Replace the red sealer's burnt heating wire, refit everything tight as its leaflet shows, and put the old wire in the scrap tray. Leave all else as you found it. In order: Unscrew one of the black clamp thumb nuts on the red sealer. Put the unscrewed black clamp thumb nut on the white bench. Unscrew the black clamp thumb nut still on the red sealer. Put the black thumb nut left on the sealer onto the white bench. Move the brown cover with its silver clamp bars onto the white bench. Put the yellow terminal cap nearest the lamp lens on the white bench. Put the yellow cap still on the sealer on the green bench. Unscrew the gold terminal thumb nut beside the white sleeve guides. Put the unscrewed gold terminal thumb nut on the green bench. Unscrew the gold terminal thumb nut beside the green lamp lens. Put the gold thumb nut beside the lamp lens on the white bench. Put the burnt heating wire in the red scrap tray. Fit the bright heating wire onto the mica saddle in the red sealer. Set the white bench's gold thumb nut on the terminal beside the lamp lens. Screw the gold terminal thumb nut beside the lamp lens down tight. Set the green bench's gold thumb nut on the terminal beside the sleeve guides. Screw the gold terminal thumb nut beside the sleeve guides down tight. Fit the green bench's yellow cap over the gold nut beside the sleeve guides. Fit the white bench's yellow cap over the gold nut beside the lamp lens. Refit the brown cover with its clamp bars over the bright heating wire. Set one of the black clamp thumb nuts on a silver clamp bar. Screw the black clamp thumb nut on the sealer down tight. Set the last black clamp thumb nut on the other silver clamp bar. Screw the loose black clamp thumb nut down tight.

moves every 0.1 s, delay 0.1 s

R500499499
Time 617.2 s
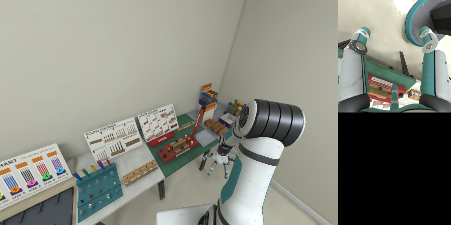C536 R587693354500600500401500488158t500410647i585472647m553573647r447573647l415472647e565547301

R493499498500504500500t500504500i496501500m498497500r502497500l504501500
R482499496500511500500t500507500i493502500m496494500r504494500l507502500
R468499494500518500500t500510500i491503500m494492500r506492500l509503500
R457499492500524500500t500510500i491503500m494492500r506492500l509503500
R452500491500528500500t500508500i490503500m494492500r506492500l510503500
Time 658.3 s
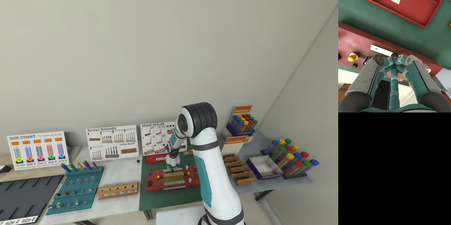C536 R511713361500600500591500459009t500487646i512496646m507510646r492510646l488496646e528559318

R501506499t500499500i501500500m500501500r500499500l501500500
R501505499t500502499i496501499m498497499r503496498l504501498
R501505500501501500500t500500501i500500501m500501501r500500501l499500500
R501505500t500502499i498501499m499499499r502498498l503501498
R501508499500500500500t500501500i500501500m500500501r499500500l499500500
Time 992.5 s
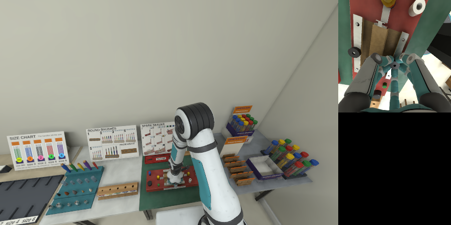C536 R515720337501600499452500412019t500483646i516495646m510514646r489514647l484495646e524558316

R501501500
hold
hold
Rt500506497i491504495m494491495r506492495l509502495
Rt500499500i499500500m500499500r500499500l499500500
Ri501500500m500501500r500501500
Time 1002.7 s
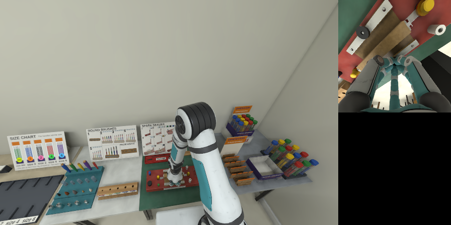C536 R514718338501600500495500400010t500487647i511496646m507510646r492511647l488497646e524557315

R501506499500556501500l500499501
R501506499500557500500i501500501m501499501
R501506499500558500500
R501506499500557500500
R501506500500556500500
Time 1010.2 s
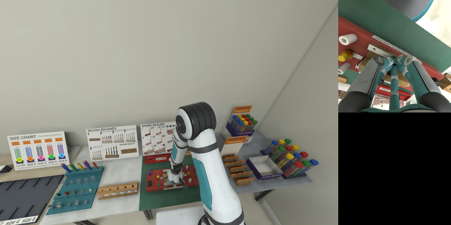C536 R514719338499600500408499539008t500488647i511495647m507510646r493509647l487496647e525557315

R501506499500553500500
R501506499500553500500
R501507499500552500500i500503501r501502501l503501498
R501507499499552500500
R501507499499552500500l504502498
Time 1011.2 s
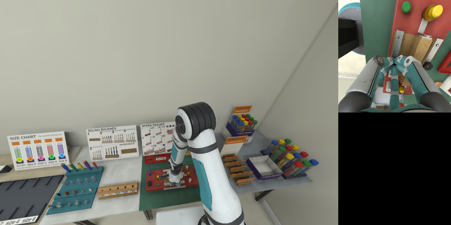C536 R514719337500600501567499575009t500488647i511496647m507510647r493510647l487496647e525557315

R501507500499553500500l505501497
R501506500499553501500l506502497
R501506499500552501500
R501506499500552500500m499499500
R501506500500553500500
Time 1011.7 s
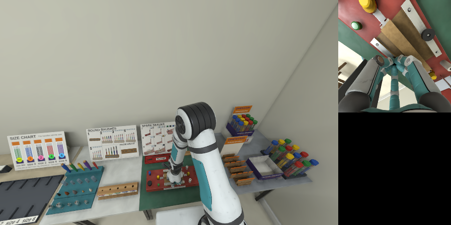C536 R514719337500600501599500489009t500488647i512496646m508510646r493510646l487496647e525557315

R501506500500554500500i501503501
R501506500500550500500l507502497
R501506500500532500500l507502496
R501506499500513500500
hold
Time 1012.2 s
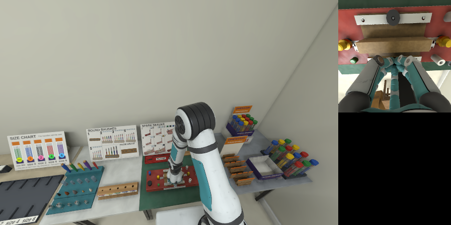C536 R514719338501600500565499424009t500488647i511496647m507510647r493510647l487496647e524557315

Rr501501501l508502496
Rm498498500
R502501499
R502497499500497501500r501501501
R501496499500479501500i500501500l508502495
R501497499500459500500i499499499m500499499r500499499l501500499
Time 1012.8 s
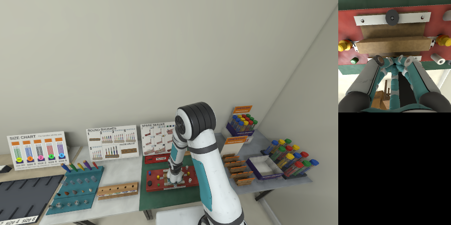C536 R515718337501600500566499425009t500488646i513497648m507510648r493511648l490497646e525557314

R501499499500450500500l499499501
R501499499500449500500l498499501
R501499499500449500500
R501500500500449500500
R501500500500449500500
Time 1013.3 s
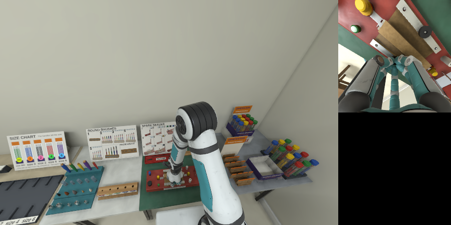C536 R515717337501600501600499501009t500488647i512496647m507510647r493511647l488496647e525556313

R501499499500449500500
R501499499500449500500
R501500499500449500500
R501500500499449500500
R501499499499449500500
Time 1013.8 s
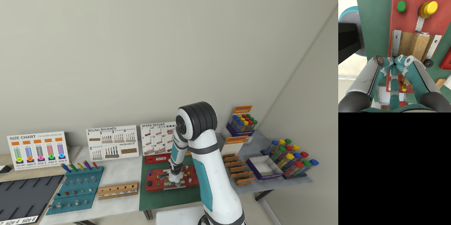C536 R515718337500600501558499582009t500488647i512496647m507510647r493511647l488496647e525556313

R501499499500449501500
R501500499500449501500
R501500500500449500500
R501499500500449500500
R501499499500449500500
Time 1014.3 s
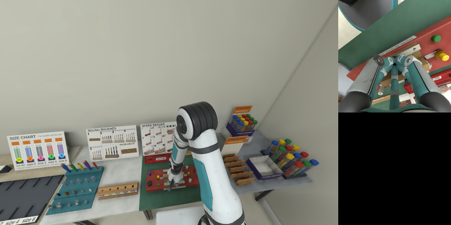C536 R514718337499600500467500595009t500488647i512496647m507510647r493511647l488496647e525556314

R501499499500449500500
R501500499500448500500
R501500499500447500500
R501499499500447500500
R501499499500447500500
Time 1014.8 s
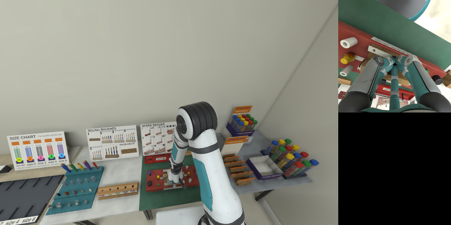C536 R515718337500600499404500527009t500488647i512496647m507510647r493511647l488496647e525556314

R501499500500446500500
R501500499500445500500
R501500499500445501500
R501499499500445501500
R501499500500444500500
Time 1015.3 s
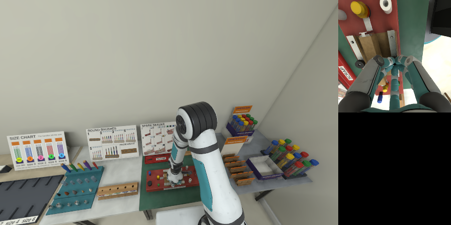C536 R515718337500600499426499433009t500488647i512496647m507510647r493511647l488496647e525557314

R501499499500444500500
R501500499500448500500
R501505499500467500500
R501510499500492500500
R501508499501522501500
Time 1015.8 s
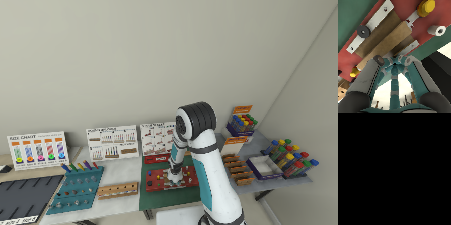C536 R515719337501600499507499400009t500488647i512496647m507510647r493510647l488496647e525557315

R501508500501544501500
R501508500500554500500
R501508500500557500500
R501508500500558500500i499501500
R501508500500558500500m499501500
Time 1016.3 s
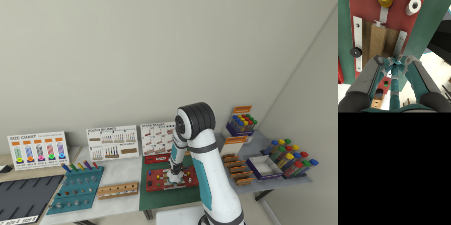C536 R514719338500600500439500420008t500488647i512496646m507509646r493510646l488496646e525557315

R501508500500557500500
R501508500500555500500l501500501
R502508499500555500500r500499501
R502508499500555500500
R501508499499554500500i498501500
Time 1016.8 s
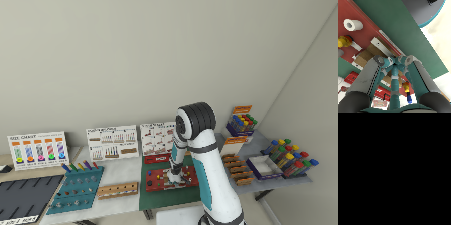C536 R514719338500600500401500510008t500488647i512496646m508510646r493510647l489497646e525557315

R501508499499553500500r499499500
R501508498500553500500
R501508498500553500500
R501508499499553501500r498499500l500500501
R501508499499552501500i498501500m500499500l500499500
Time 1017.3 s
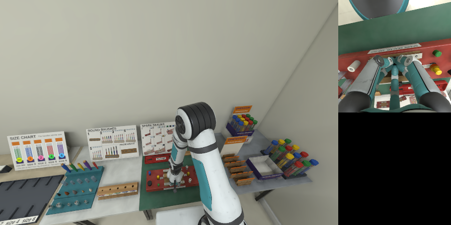C536 R514719338500600501452499588009t500488647i512496647m507510647r493510647l489497647e524557315

R501508499500552500500
R501508499500552500500
R501508499500553500500i499502500m499500500
R501508499500553500500
R501507498500553500500i501503501
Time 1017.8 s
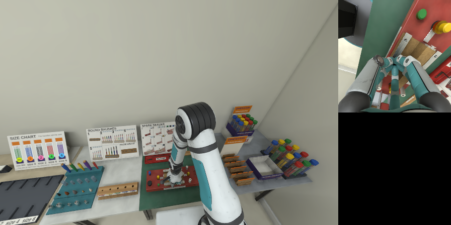C536 R514719338500600501543499590009t500487647i509495646m508510647r494511646l489498646e524557315

R501507498500553501500i502504501r496498501l499497501
R502507498500553501500r496497501
R502507499500553500500i503504501r495496501l499496502
R501507498499553500500i503502501r494497501
R501507498499552500500r494498502l498496502
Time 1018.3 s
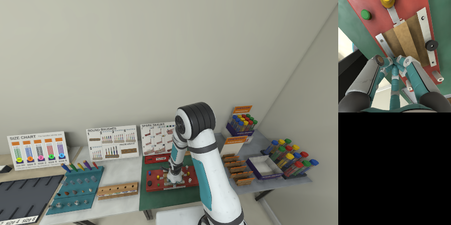C536 R514719338500600501598499517009t500487647i509496646m509510647r495510646l489498646e524557315

R501507499500553500500i504502501r493498502
R501507499500554500500i503502501l497495502
R500507499500551500500r492498502
R500507500500533500500r491498502l497494503
R500507500500513500500i503502502
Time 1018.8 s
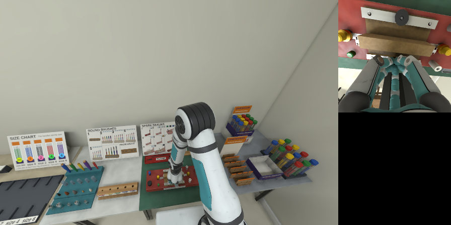C536 R514719337501600500572499431008t500487647i510496646m509510647r496509646l490498646e524558315

Ri502501501r490499502l497494503
hold
R500505500t500499500i503500501m499501499r488500503l495493503
R501495500t500495500i506499501m501504499r491505502l490491503
R501482500500498500500t500492500i510498501m504507499r493508501l485490503
R501472499500483500500t500490500i511497500m506508500r497510499l489497500
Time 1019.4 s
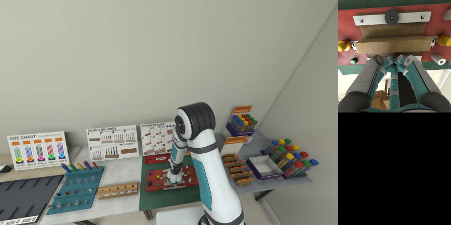C536 R514718337501600500564499423013t500485647i513496646m508511647r489510647l486493647e525557314

R501468499500465500500t500489500i511496500m507509500r496510499l491501498
R501469500500454500500t500489500i511496500m507509500r494510500l492501498
R500470502500450500500t500489499i511496500m507510500r493510500l491499499
R500470503500448500500t500489500i512496500m507510500r493510500l490497500
R501470503500447500500t500489500i512496500m507510500r493510500l489497500
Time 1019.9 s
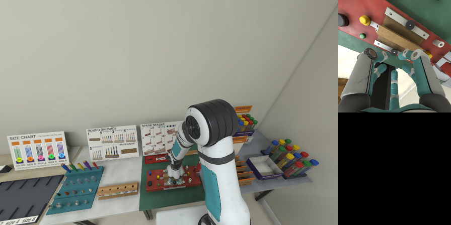C536 R514702338501600501597499476045t500469647i528491646m518524646r482524646l471490646e531546300

R501471503499448500500t500489500i512496500m507510500r493510500l489497500
R501472504499450500500t500489500i511496500m507510500r493510500l489497500
R500471505500449500500t500489500i511497500m507510500r494509500l489496500
R500471505500448500500t500489500i511497500m507509500r494509500l489496500
R500471505500448500500t500491500i510497500m506508500r494508500l490497500
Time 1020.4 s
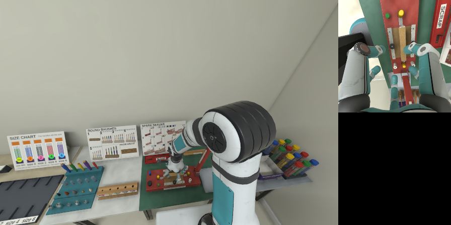C536 R514687340500600501575499566080t500451647i545485646m528539646r472539646l455485646e538540287

R501471505499448500500l493498500
R501473504499453500500
R501477504500460500500
R501486502500475500500
hold
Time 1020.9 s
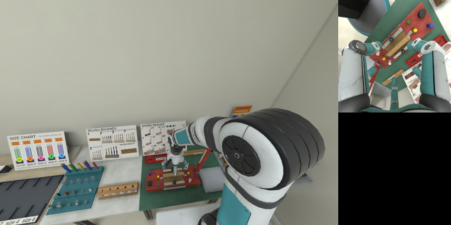C536 R514672343500600501496499600099t500442647i555482646m534546646r466546646l445482646e542537276

hold
hold
hold
hold
R501500500
hold
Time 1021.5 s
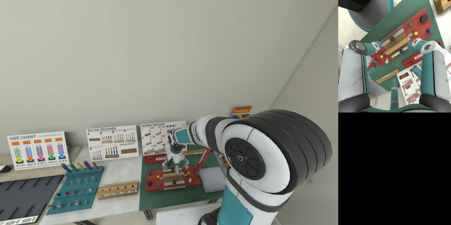C536 R514671343500600500488500599099t500442647i555482646m534546646r466546646l445482646e543537276

hold
hold
R501500499
hold
hold
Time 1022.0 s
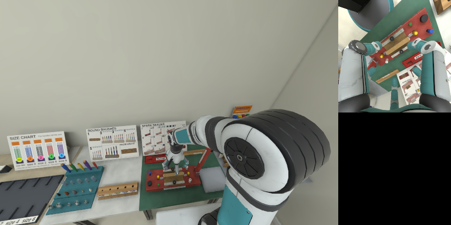C536 R514672343500600500488500599099t500442647i555482646m534547646r466546646l445482646e542537276

hold
hold
hold
hold
hold
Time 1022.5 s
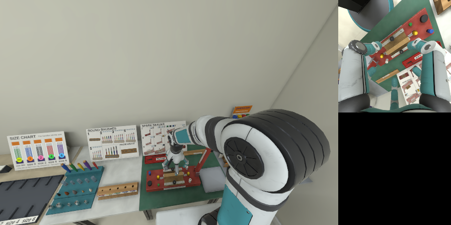C536 R514672343500600500488500599099t500442647i555482646m534547646r466546646l445482646e542537276

done
